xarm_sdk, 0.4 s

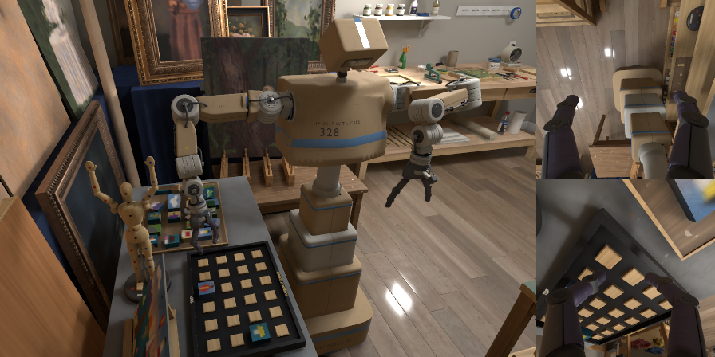R 225 -551 817, 17 13 -98, -66 75 -2, 52, tips 0 -35 146, 0 34 147. L 395 104 1023, 0 0 -100, 0 -100 0, 126, tips 0 75 146, 0 -74 147. Base. Camera 1184 -593 1648, -83 23 -50, 25 97 2
right.set_servo_cartesian([224.8, -551.4, 817.3, -179.1, 12.0, -138.7])
right.set_gripper_position(353)
right.move_thumb(0.0, -34.9, 146.1)
right.move_index(0.0, 34.1, 146.7)
left.set_servo_cartesian([395.3, 104.4, 1022.8, -179.9, 0.1, 0.0])
left.set_gripper_position(850)
left.move_thumb(0.0, 74.6, 146.0)
left.move_index(0.0, -74.1, 146.5)
base.move(0.0, 0.0, 0.0)

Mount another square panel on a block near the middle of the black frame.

right.set_servo_cartesian([139.2, -614.6, 814.9, -179.4, 4.2, -108.0])
right.set_gripper_position(356)
right.move_thumb(0.0, -35.1, 146.1)
base.move(-0.1, 0.0, 0.0)
